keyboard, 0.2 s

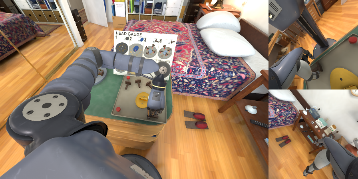R 476 259 163, 0 100 0, 97 0 23, 96, tips 15 -12 123, 21 106 124, 4 106 125, -13 107 122, -28 104 102. L 82 493 262, 0 100 0, 24 0 97, 33, tips 15 -14 124, 15 -79 126, 7 -43 74, -10 -40 66, -21 -39 60. Base. Camera 552, 0 77 64, 100 0 0

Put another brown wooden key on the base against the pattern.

L> d1 s1 q2 x1
